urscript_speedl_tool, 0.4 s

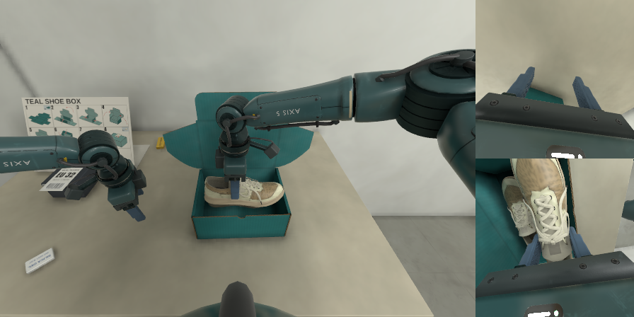R -7 383 355, -1 100 0, 2 0 -100, 48. L -269 428 333, 0 99 15, -37 -14 92, 72. Base. Head 0 39. Camera 560, 0 63 78, 100 0 0

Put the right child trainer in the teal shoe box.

speedl(in_tool([-0.021, -0.012, 0.153, 0.00, 0.00, 0.00]), a=5) # right
rq_move(164) # right
speedl(in_tool([0.248, 0.011, 0.037, 0.10, 0.05, -0.34]), a=5) # left
rq_move(87) # left
set_base([0.000, 0.000, 0.000])
set_head([0.00, 0.00])
